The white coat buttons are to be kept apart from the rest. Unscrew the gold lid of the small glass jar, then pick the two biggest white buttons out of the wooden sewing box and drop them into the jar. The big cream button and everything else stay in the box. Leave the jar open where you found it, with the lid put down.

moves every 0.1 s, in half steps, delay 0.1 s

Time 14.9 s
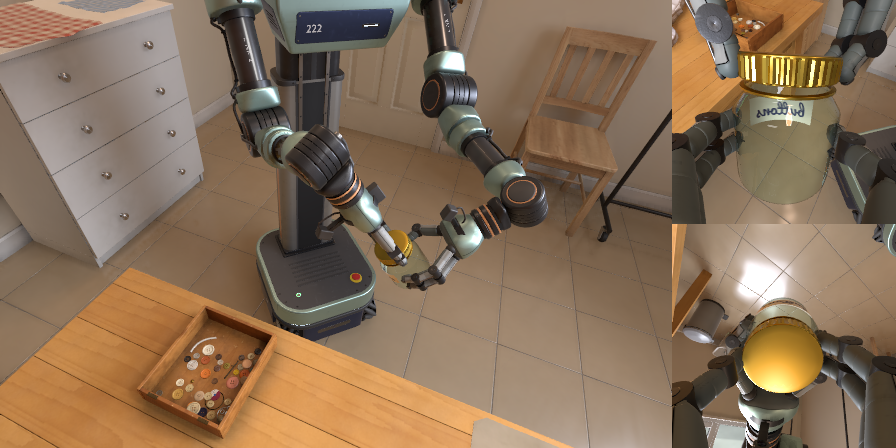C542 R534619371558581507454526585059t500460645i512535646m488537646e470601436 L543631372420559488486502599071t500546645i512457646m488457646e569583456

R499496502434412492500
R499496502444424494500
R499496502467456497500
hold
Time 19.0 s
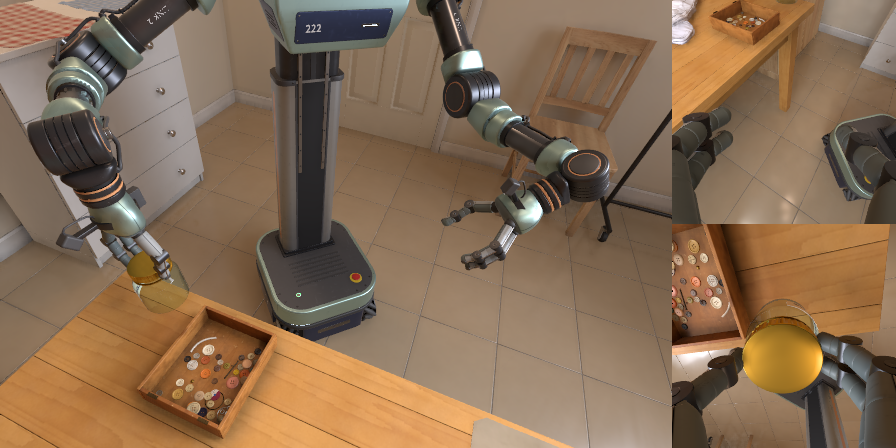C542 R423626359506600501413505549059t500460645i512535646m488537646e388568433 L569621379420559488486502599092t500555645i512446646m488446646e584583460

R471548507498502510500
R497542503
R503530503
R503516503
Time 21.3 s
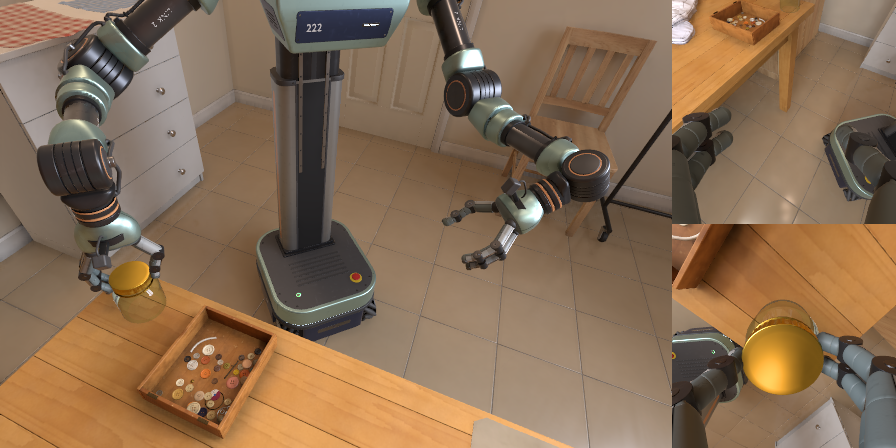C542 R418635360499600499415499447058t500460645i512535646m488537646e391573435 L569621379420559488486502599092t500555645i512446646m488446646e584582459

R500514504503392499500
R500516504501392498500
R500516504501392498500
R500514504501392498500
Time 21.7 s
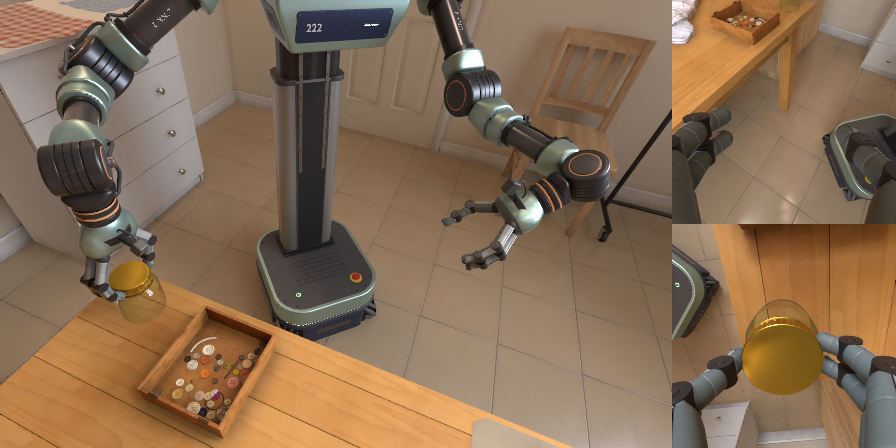C542 R418635360500600499474499403058t500460645i512534646m488536646e391573435 L569621379420559488486502599092t500555645i512446646m488446646e584582459

R498510504502406501500
R498494504502444501500i500477495m500476495
R499478502
R499460502501496498500
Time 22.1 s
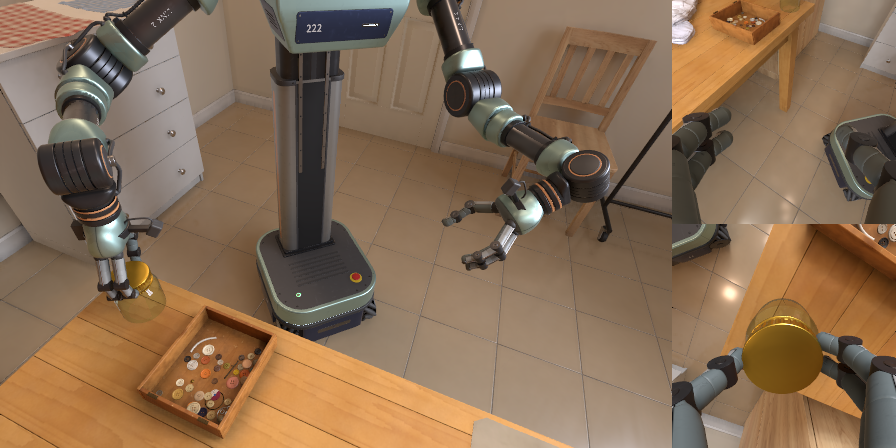C542 R418634360500600500517500401059t500460645i512535646m488536646e390572434 L569621379420559488486502599092t500555645i512446646m488446646e584582459

R500454504
R501470507
hold
hold
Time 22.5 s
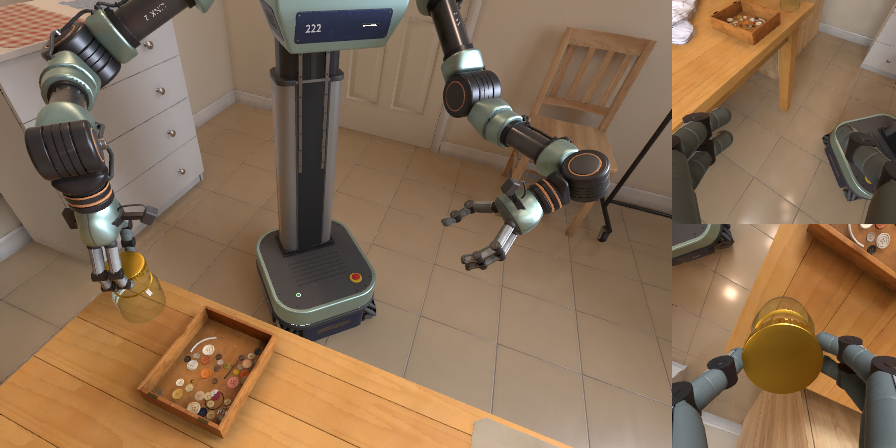C542 R418628360500600500518500402059t500460645i512535646m488536646e388567434 L569620379421559488486502599092t500555645i512446646m488446646e584582459

hold
R500484494500510500500
R502470486497524501500
R505472467496550500500
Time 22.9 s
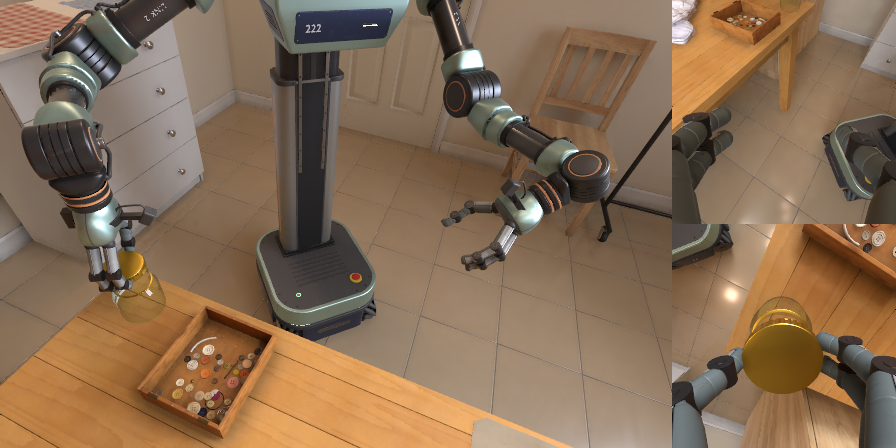C542 R418626358500600500510500401059t500460645i512535646m488536646e388567433 L569621379421559488486502599092t500555645i512446646m488446646e584582459

R512482451496574500500
R526498444498590499500
R536510444500594500500
R543536453503582499500
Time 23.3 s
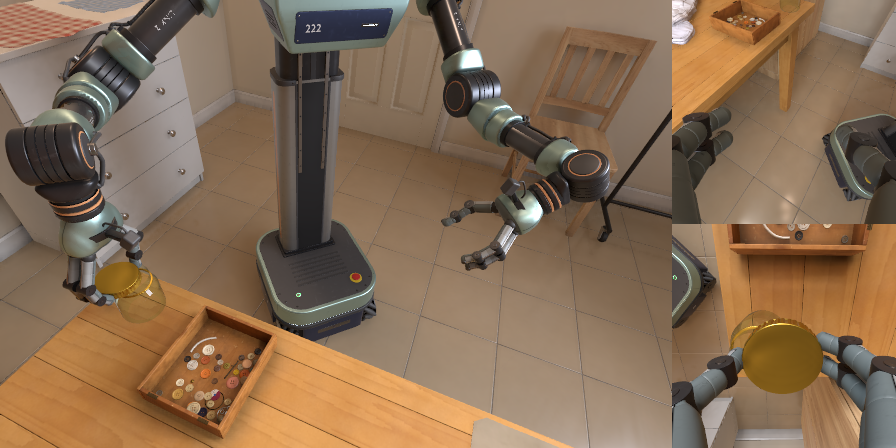C542 R422625347500600499453499412059t500460645i512535646m488536646e402577424 L569621379421559488486502599092t500555645i512446646m488446646e584582459

R542562466503566499500
R529586482502540501500
R510594496499516502500
R501592503
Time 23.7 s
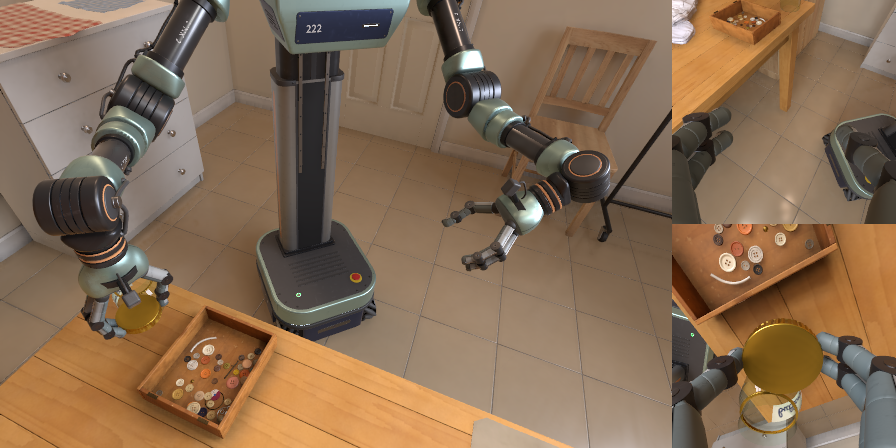C542 R428641342500600501428501431059t500460645i512535646m488536646e416585420 L569621379421559488486502599092t500555645i512446646m488446646e583583459

R500580504
R501562503
R501540503
R501520503
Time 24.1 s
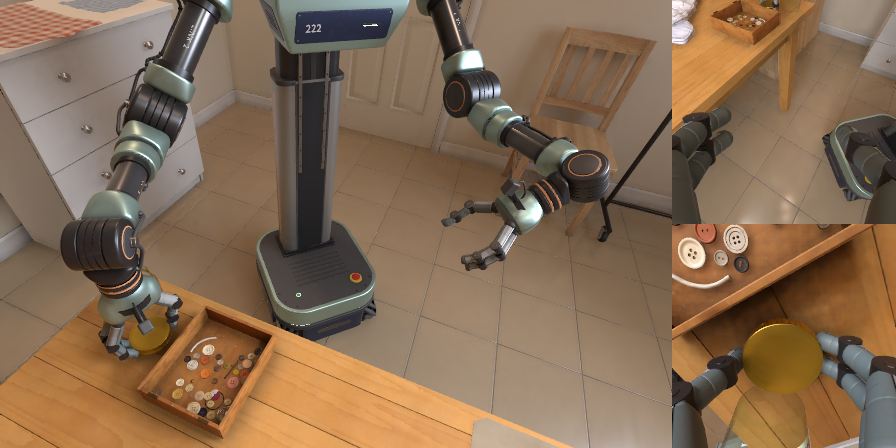C542 R428655342500600501428500431059t500460645i512535646m488536646e421588421 L569621379421559488486502599092t500555645i512446646m488446646e583583459

hold
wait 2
R501500503t500523496i500482497m500482497
R501498503t500508499i500494499m500494499
Rt500499500i500501500m500501500
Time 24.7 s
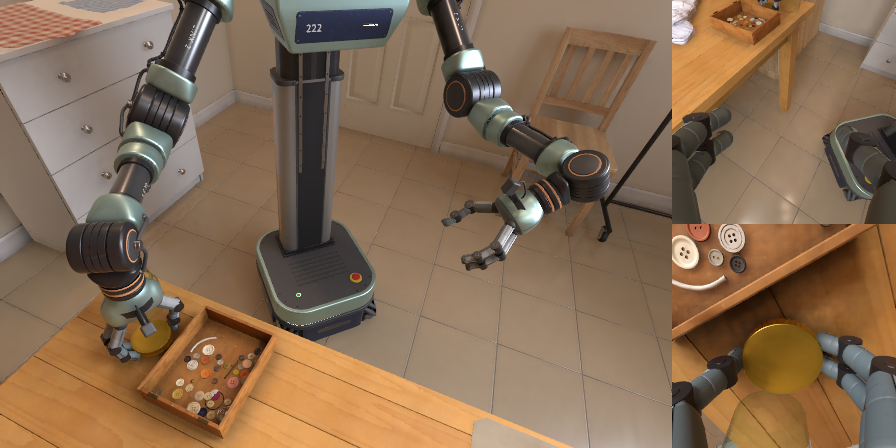C542 R428655342499600500428499431059t500460645i512535646m488536646e421588421 L569621379420559488486502599092t500555645i512446646m488446646e584582459

Rt500498500i500502500m500502500
Rt500498500i500503500m500503500
Rt500497500i500505500m500505500
Rt500489500i500516500m500514500
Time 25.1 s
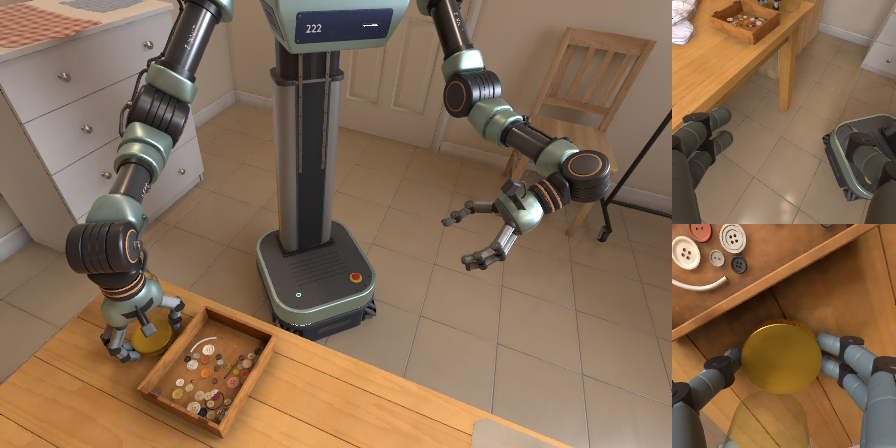C542 R428655342500600500428500431064t500456645i512536646m488538646e421588421 L569621379420559488486502599092t500555645i512446646m488446646e584582459

Rt500490500i500518500m500515500
R498494504t500507501i500496501m500495501
R498474504t500515500
R502450501500508500500i500488500m500488500
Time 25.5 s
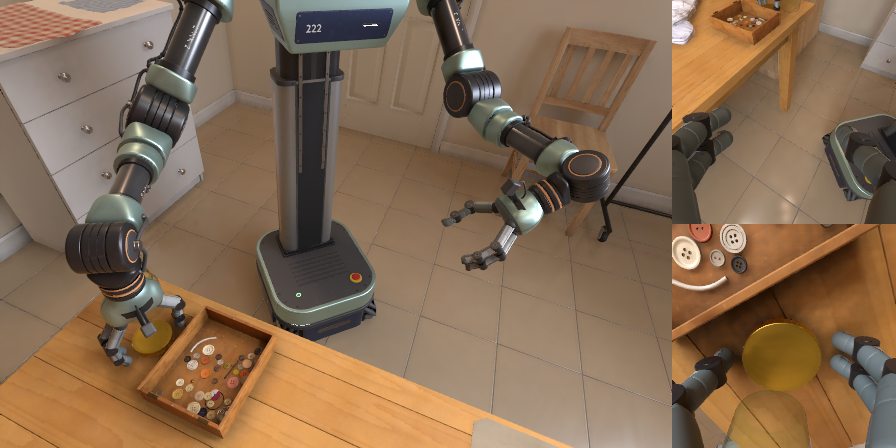C542 R428654342500600500428500431076t500453646i512545647m488546647e420588421 L569621379420559488486502599092t500555645i512446646m488446646e584582459

R509432499500540500500t500511500i500489500m500488500
R518432499501572498500t500511500i500488499m500488499
R524446499501596498500t500511500i500488500m500488500
R527468498500606500500t500505499i500496499m500496499
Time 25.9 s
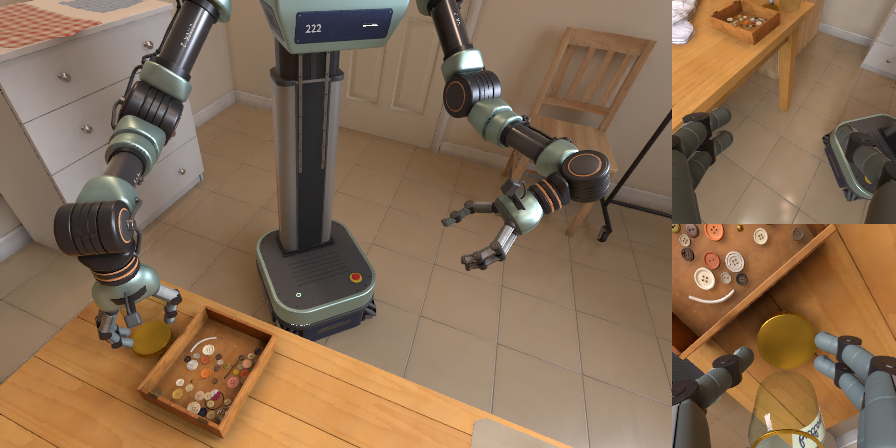C542 R430642341500600500409500459045t500468646i512531647m488531647e418586420 L569621379420559488486502599092t500555645i512446646m488446646e583582459

R529480497500612500500t500514496i500489497m500489497
R528486496500612500500t500504499i500497499m500497499
R527492498500612500500t500512497i500491498m500491498
R529496497500612500500t500497502i500502502m500502502
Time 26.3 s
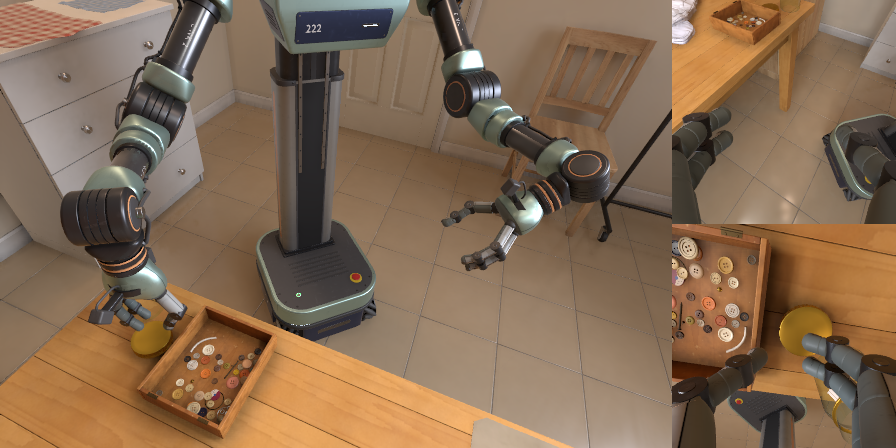C542 R436639340500600500406500534027t500479643i512522645m488523645e422587419 L569621379420559488486502599092t500555645i512446646m488446646e583582459

R529496497500612500500t500495502
R529498497501612498500
R527498498501610498500
R529496497502612501500i500501500m500501500
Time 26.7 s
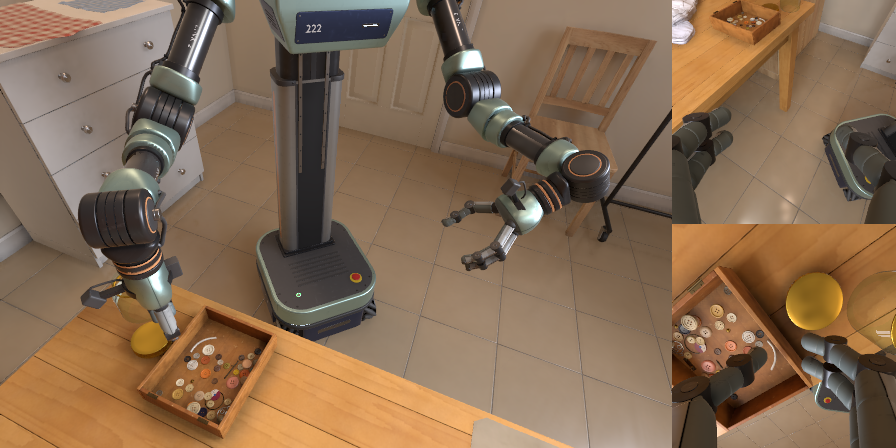C542 R441638339501600500449500586031t500476645i512524647m488524647e425587418 L569621379421559488486502599092t500555645i512446646m488446646e583583459

R529496499502612501500
R530496500502610501500
R531496498500612500500
R531496498500612500500
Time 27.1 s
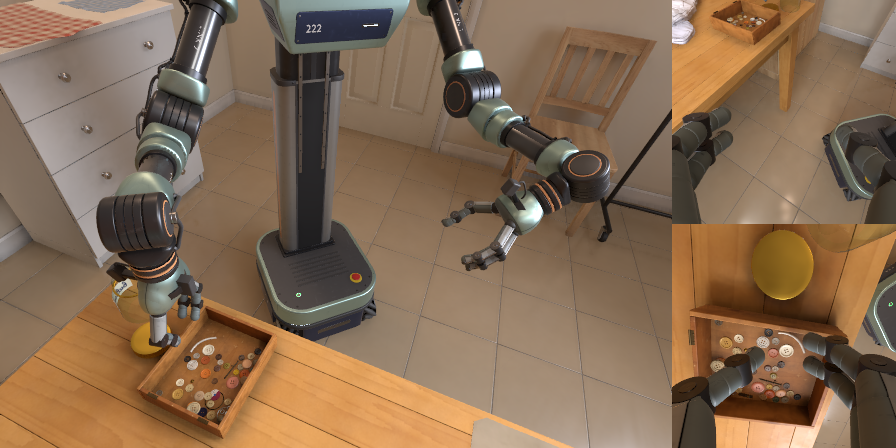C542 R448638338501600501534499594033t500474645i512524647m488525647e432588416 L569621379421559488486502599092t500555645i512446646m488446646e583583459

R530500500500612500500
R529500499500610500500
R529502497500608500500
R527510498500600500500
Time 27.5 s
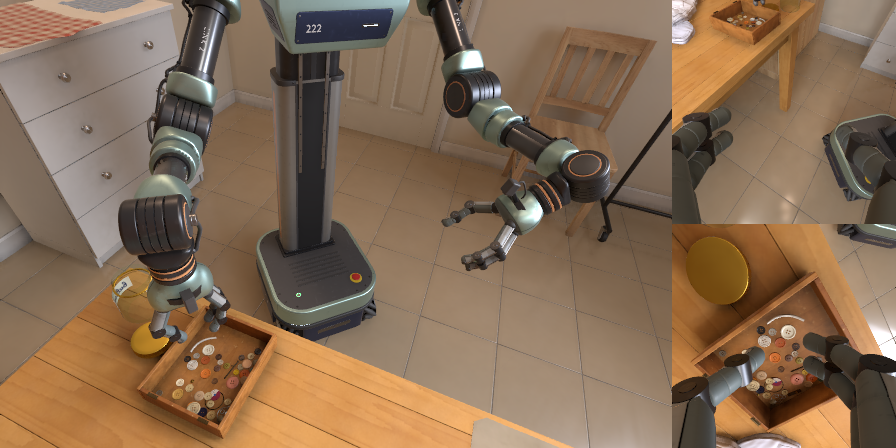C542 R454639338501600500591499542033t500474645i512524647m488525647e437589415 L569621379420559488486502599092t500555645i512446646m488446646e583583459

R517530501500562500500
R507540503500526500500
R501530503
hold
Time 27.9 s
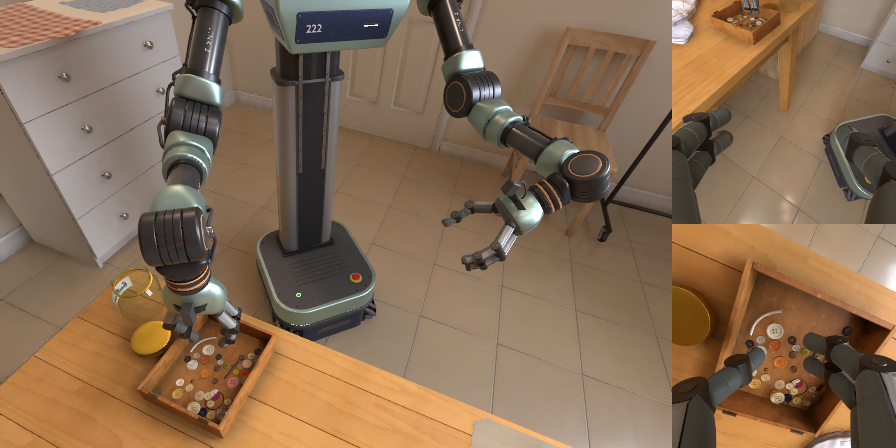C542 R457645337501600500600499505033t500474645i512524647m488525647e440590415 L569621379420559488486502599092t500555645i512446646m488446646e583583459

hold
hold
hold
R500516511
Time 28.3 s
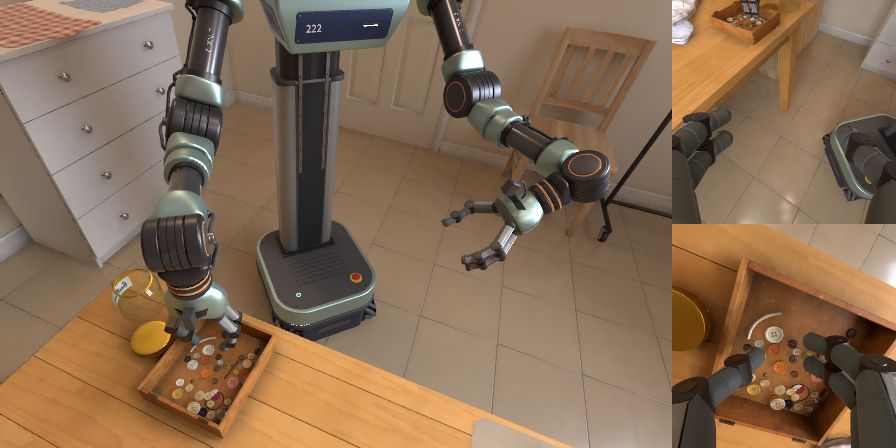C542 R457646337501600500600499506033t500474645i512524647m488525647e440590415 L569621379420559488486502599092t500555645i512446646m488446646e583583459

R498536514
R498544514
R500534506
R502522505
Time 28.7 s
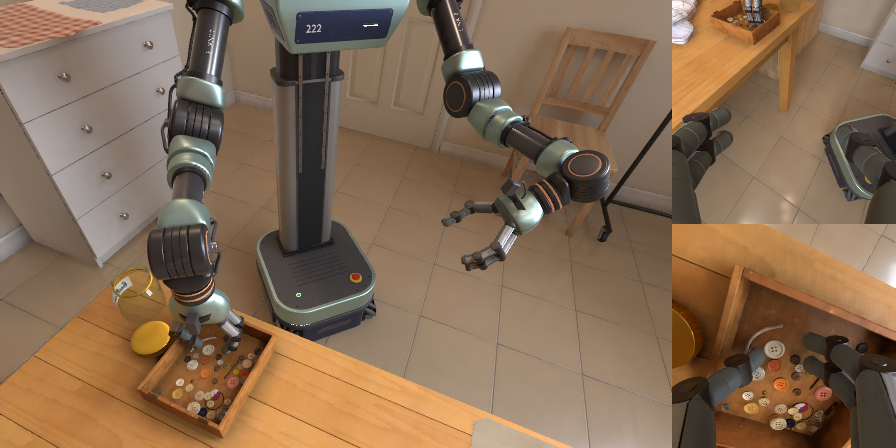C542 R456653339501600500600499506033t500474645i512524647m488525647e440591417 L569621379420559488486502599092t500555645i512446646m488446646e583583459

hold
R500504504
hold
hold
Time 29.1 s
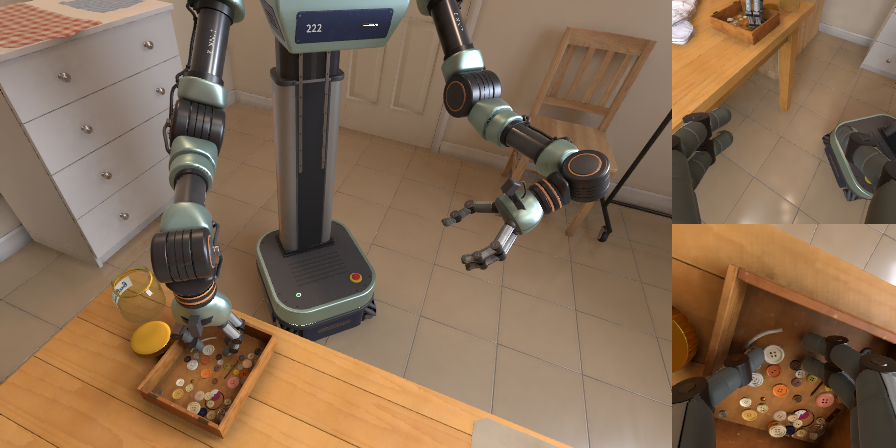C542 R457654339501600500600499506033t500474645i512524647m488524647e440591417 L569621379420559488486502599092t500555645i512446646m488446646e584582459

Ri500499500m500499500
Rt500505500i500495500m500495500
hold
Ri500495500m500495500
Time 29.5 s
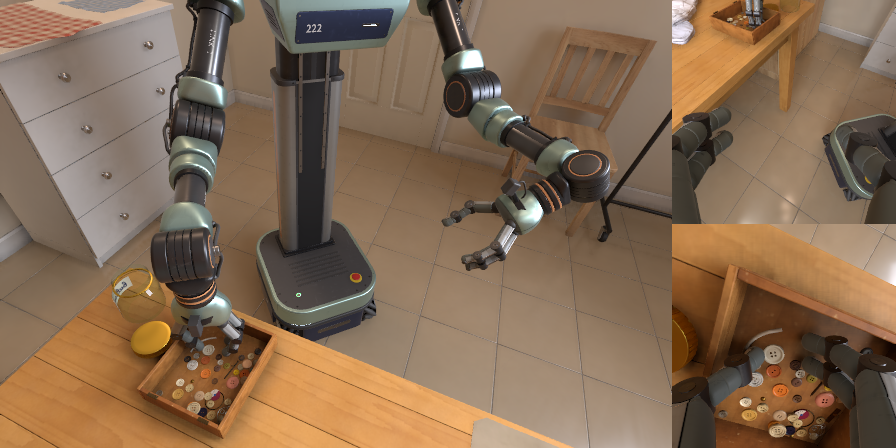C542 R456654339500600500600500506029t500476645i512521647m488521647e440591417 L569621379420559488486502599092t500555645i512446646m488446646e584582459

Rt500505500i500495500m500495500
Rt500505500i500495500m500495500
Rt500505500i500495500m500495500
Rt500505500i500495500m500495500
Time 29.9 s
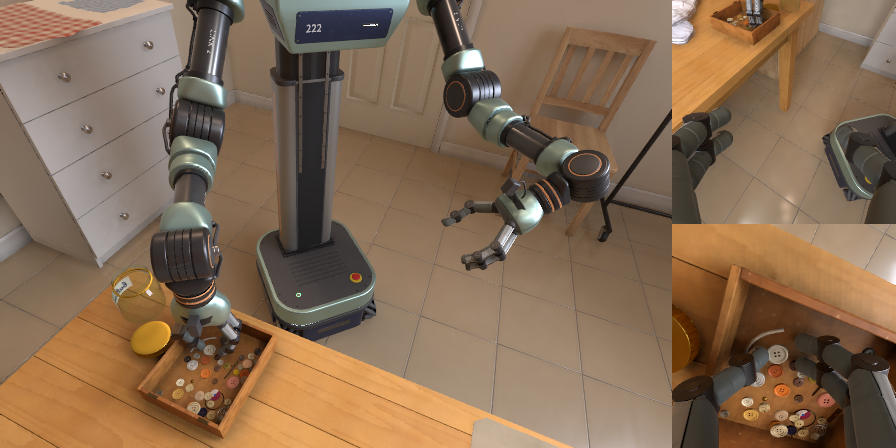C542 R456654339500600500600500506021t500478646i512517647m488517647e440591417 L569621379420559488486502599092t500555645i512446646m488446646e584582459

Rt500506500i500495500m500495500
Ri500495500m500495500
Rt500506500i500495500m500495500
Rt500506500i500495500m500495500
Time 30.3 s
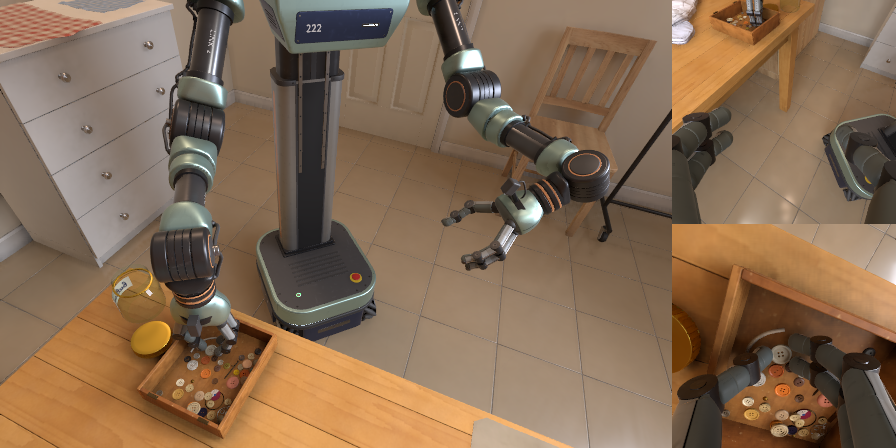C542 R456654339500600500600500506011t500482646i512511647m488511647e440591417 L569621379420559488486502599092t500555645i512446646m488446646e584582459

Rt500506499i500495500m500495500
Rt500507499i500495500m500495500
hold
Rt500506500m500499500
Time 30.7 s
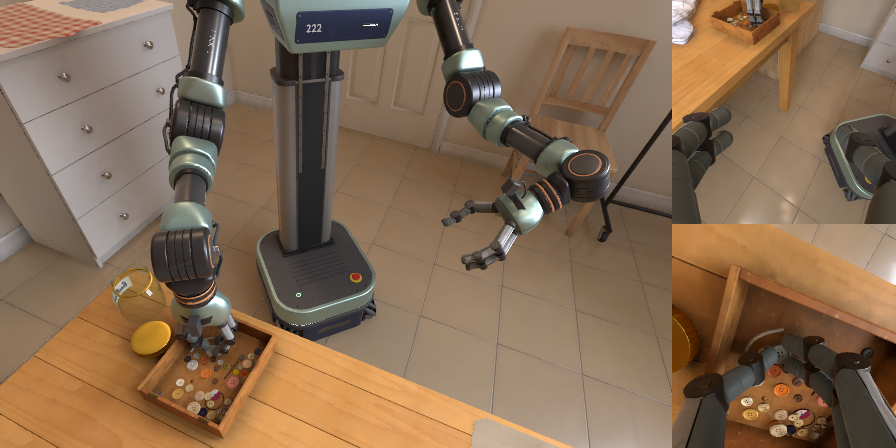C542 R457654339500600499600500506002t500487646i512505647m488507647e440591417 L569621379420559488486502599092t500555645i512446646m488446646e584582459

Rt500501499m500498499
Rt500504498i500497499m500495498
Rt500507496i500495497m500492496
R500498504m500492497
R500488504
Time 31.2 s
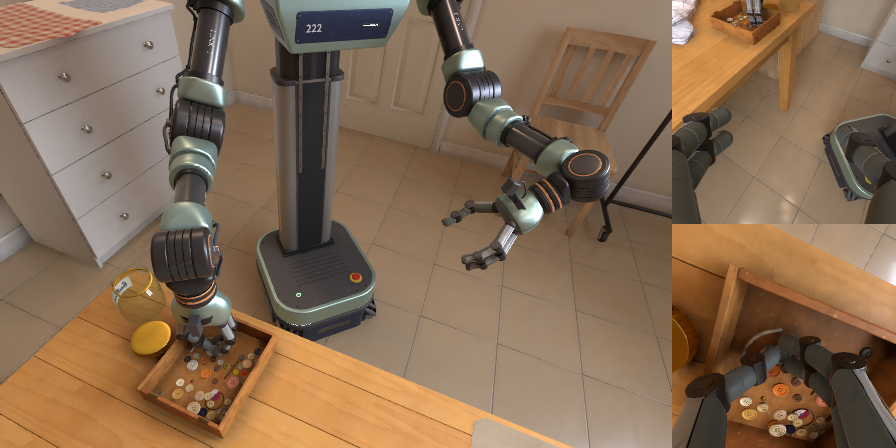C542 R457654339500600499600500506000t500488645i512501645m488507647e440591417 L569621379420559488486502599092t500555645i512446646m488446646e584582459

R499470502
R499452502
R499446502t500503499
R500454504
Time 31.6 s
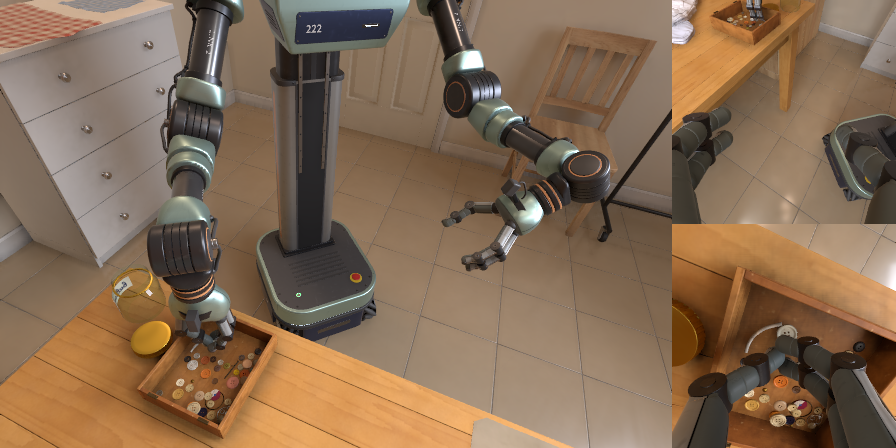C542 R457647339501600500600499506000t500492643i512501644m488501645e438591417 L569621379420559488486502599092t500555645i512446646m488446646e583583459

R499468502
hold
hold
Rt500501500i500500501m500501500
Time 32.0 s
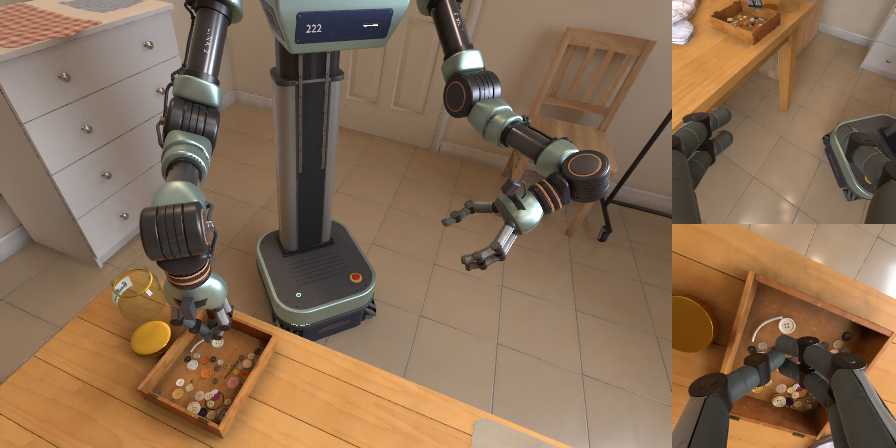C542 R456642339501600500600499506000t500492644i512501644m488502645e438590417 L569621379420559488486502599092t500555645i512446646m488446646e583583459

Rt500499500i500501501
R501490503t500498501i500503501m500503501
R501478503t500494501i500509501m500509501
R503484503t500490501i500515501m500515501
R504504506t500490501i500515501m500515501
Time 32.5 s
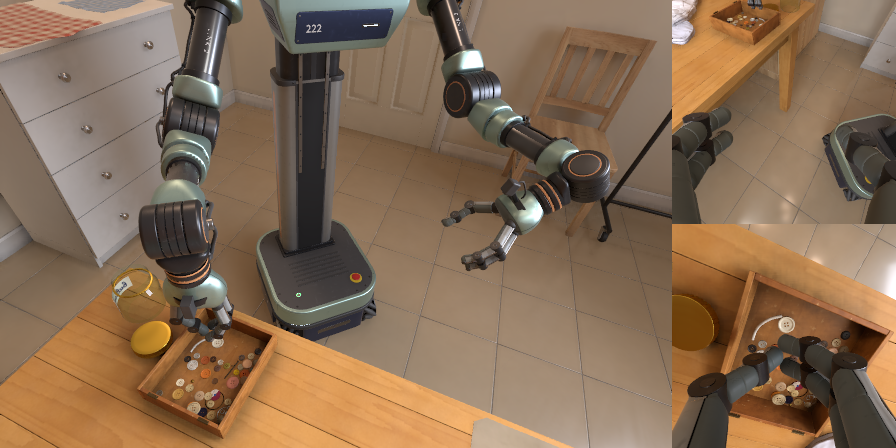C542 R456641339501600500600499506000t500490644i512504646m488505646e437590417 L569621379420559488486502599092t500555645i512446646m488446646e583583459

R504522506
R503528503
R501520503
Ri500501500
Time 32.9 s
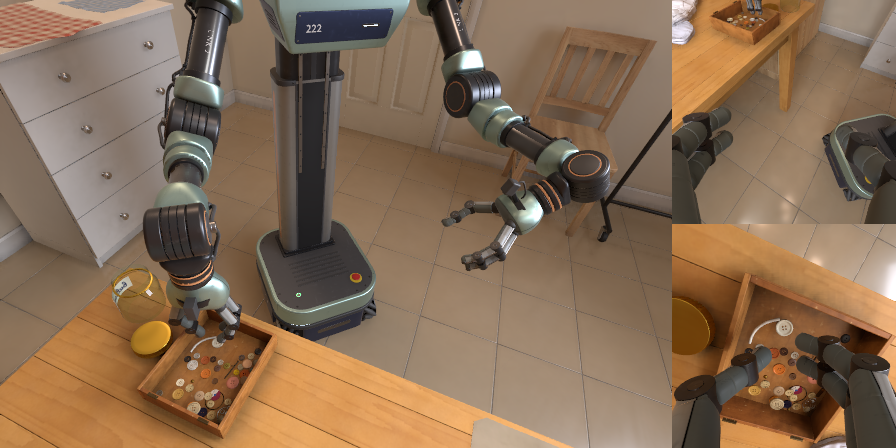C542 R457645340501600500600499506022t500480645i512519647m488519647e438591417 L569621379420559488486502599092t500555645i512446646m488446646e583583459

hold
R499498502
hold
Rt500501500i500499500m500498500
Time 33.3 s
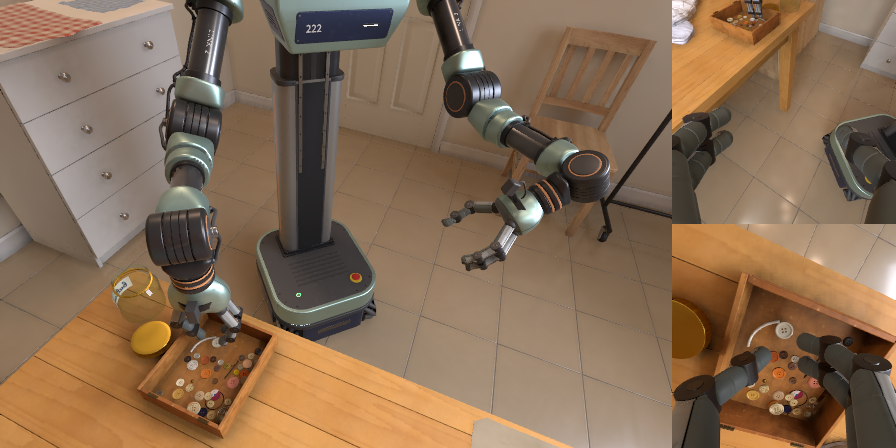C542 R457646340501600500600499506022t500480645i512519647m488520647e438591417 L569621379420559488486502599092t500555645i512446646m488446646e583583459

R500500504t500503499i500498499m500497499
R501508507t500512496i500491497m500490497
R501518509t500504499i500497499m500497499
R500524511t500511496i500491497m500491497
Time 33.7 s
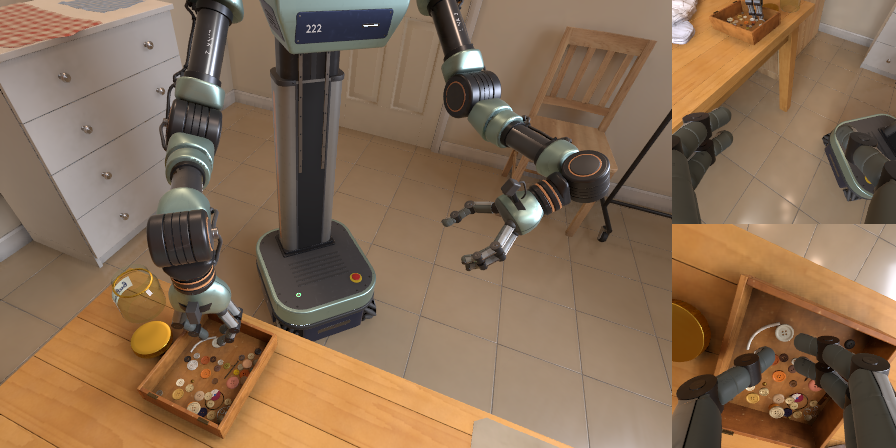C542 R457648340501600500600499506009t500487643i512514645m488513645e438592418 L569621379420559488486502599092t500555645i512446646m488446646e583583459

R500526511t500497503i500501502m500502502
R501526509t500503500i500498500m500497500
R502520505499500502500t500495503i500504502m500503502
R501516503t500496501i500502501m500502501
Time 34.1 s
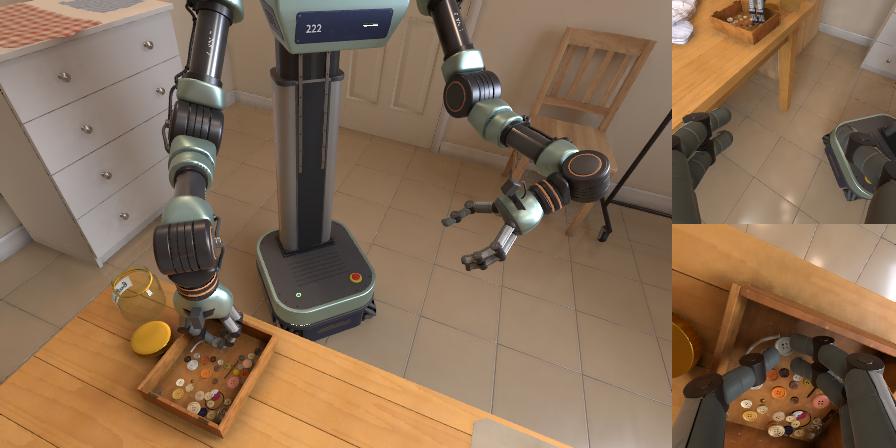C542 R457653342500600500600500506007t500488644i512513646m488512646e439593420 L569621379420559488486502599092t500555645i512446646m488446646e583583459

R501510503m500503501
R499504502500500500500
Rt500497501
Rt500497501i500502501m500503501
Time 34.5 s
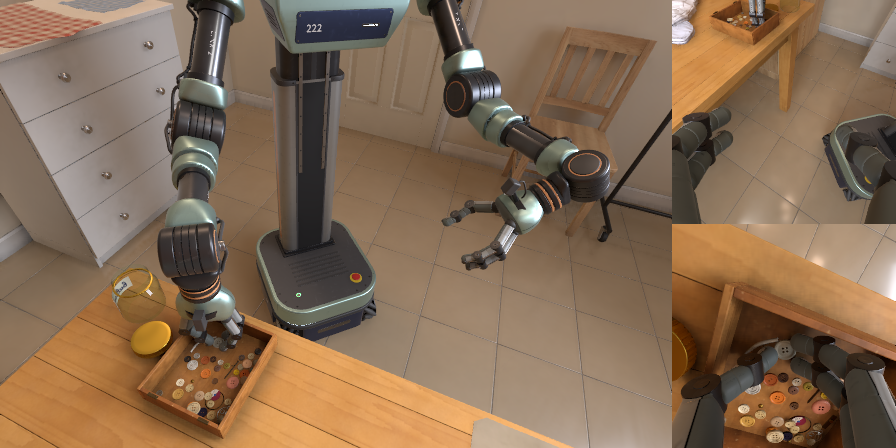C542 R457654341500600500600500506010t500486645i512514646m488513646e440593419 L569621379420559488486502599092t500555645i512446646m488446646e584582459

Rt500496501
Rm500504501
Rt500502501i500497501m500497501
hold
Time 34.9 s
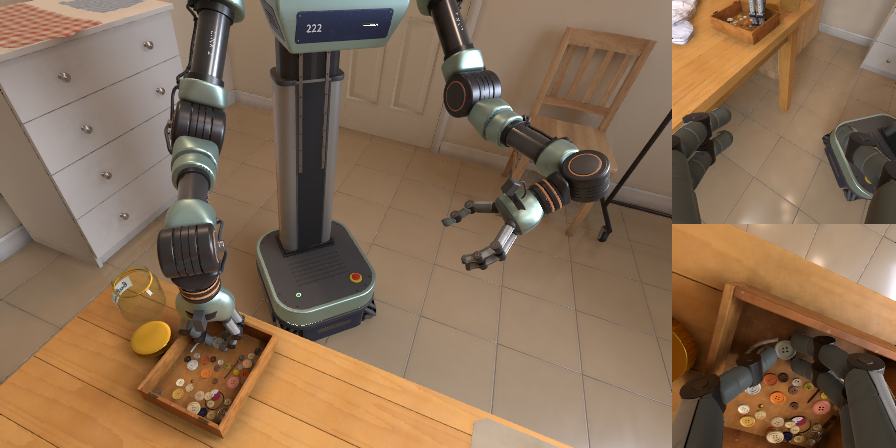C542 R457654341500600500600500506011t500485645i512514646m488513646e440593419 L569621379420559488486502599092t500555645i512446646m488446646e584582459

R498504504t500503501i500496501m500496501
Rt500505500i500495500m500494500
Rt500505500i500494500m500494500
Rt500506500i500494500m500494500
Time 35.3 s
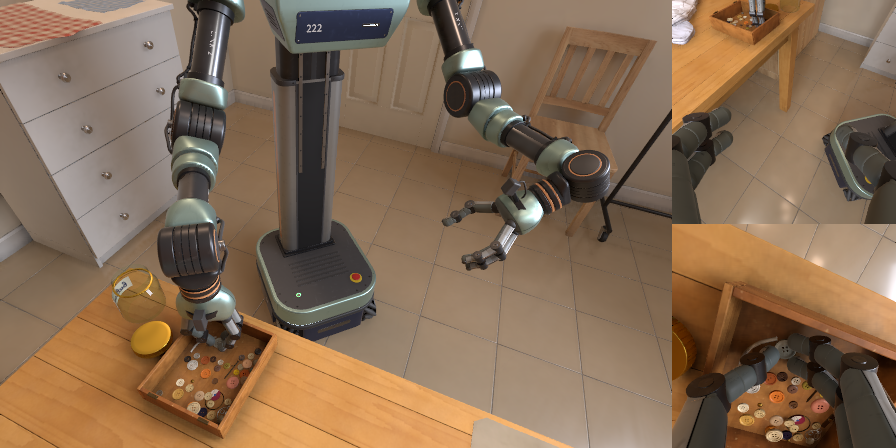C542 R458654341500600500600500506003t500489646i512510647m488508647e440593419 L569621379420559488486502599092t500555645i512446646m488446646e584582459

Rt500506500i500499500m500498500
Rt500502499i500497499m500497499
Rt500505497i500495497m500495497
Rt500507496i500492496m500492496
R497502503
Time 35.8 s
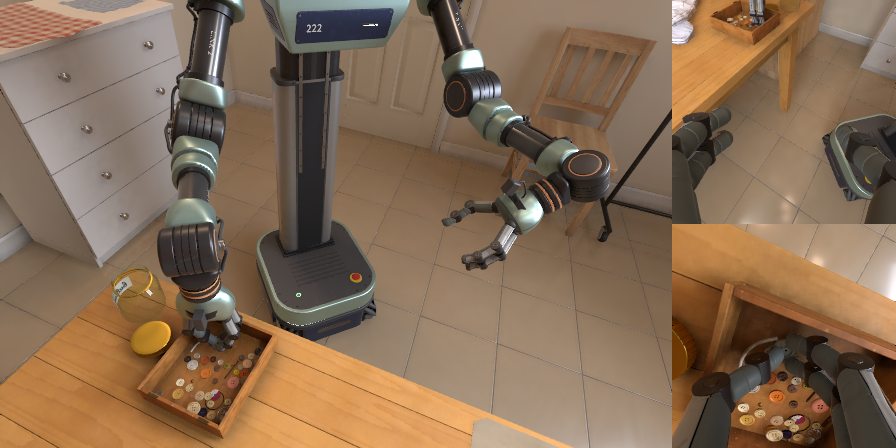C542 R458654341500600500600500506000t500491645i512509647m488508647e440593419 L569621379420559488486502599092t500555645i512446646m488446646e584582459

R497490503t500507497i500493497
R498474504
R498456504
R500448504
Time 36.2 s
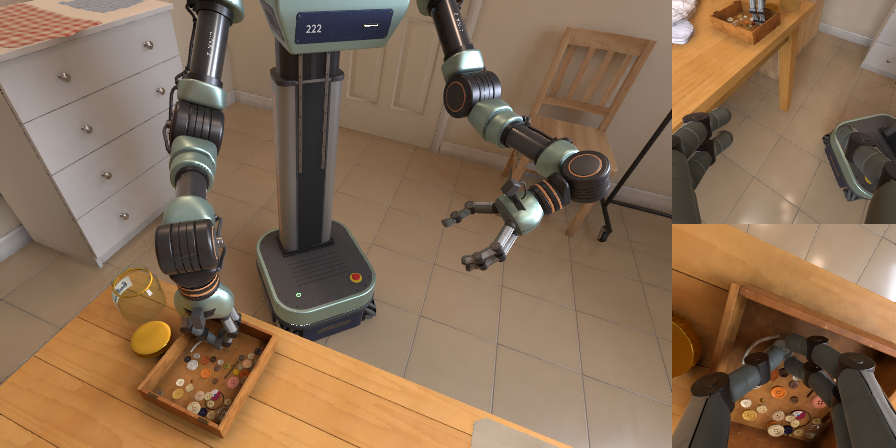C542 R457649342500600500600500506000t500491646i512509647m488507647e438593419 L569621379420559488486502599092t500555645i512446646m488446646e583583459

R501452503
R499464502
R499482502
hold
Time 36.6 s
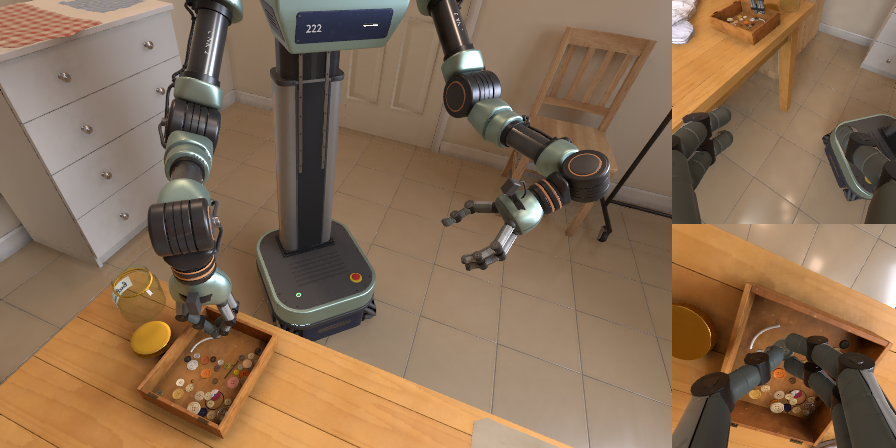C542 R457642342500600500600500506000t500491646i512509647m488507647e437592419 L569621379420559488486502599092t500555645i512446646m488446646e583583459

hold
hold
R499476502
R497452503497498497500
R477430508495490496500
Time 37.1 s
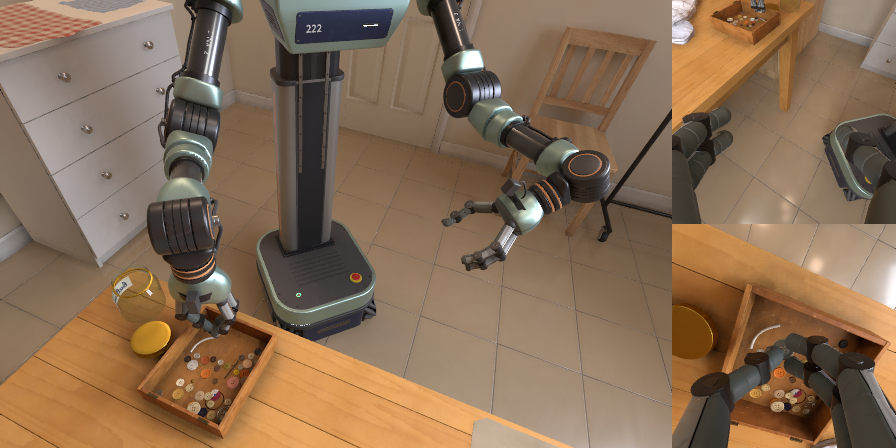C542 R457641342500600500600500506000t500491646i512509647m488507647e437592418 L569621379420559488486502599092t500555645i512446646m488446646e583583459

R453428515495480496500
R431450521494470498500
R420476525496462500500
R419496527497460501500
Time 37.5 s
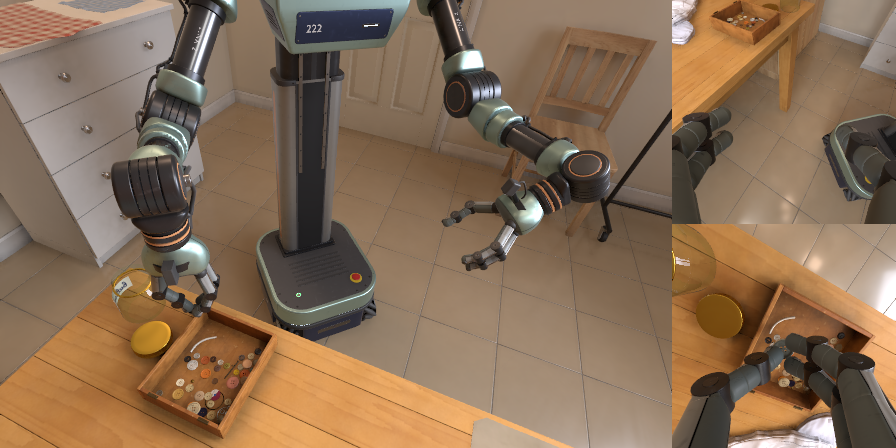C542 R447628344503600496598498522000t500491646i512509647m488507647e420588422 L569621379420559488486502599092t500555645i512446646m488446646e583583459

R426502527499460502500
R434500529500460504500
R440496529500460504500
R446492530501460503500
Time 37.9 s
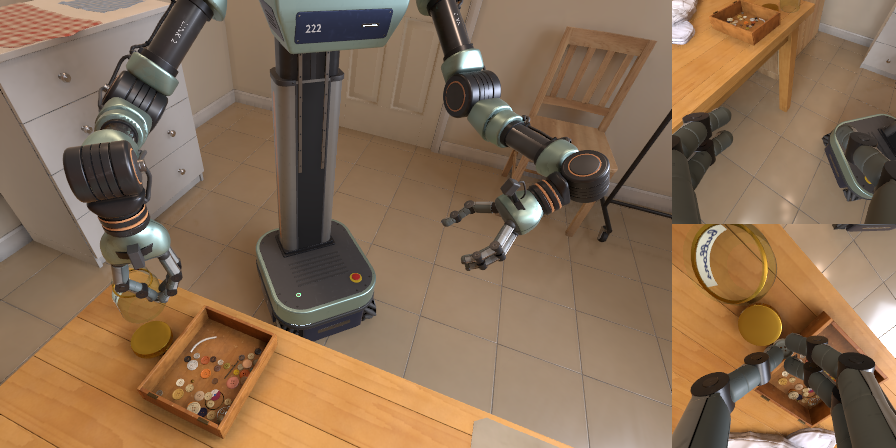C542 R432629349502600496587500548000t500491646i512509647m488507647e404582427 L569621379420559488486502599092t500555645i512446646m488446646e584582459

R452492532501460503500
R458490532501458503500
R465488531503460503500
R470488531504460502500
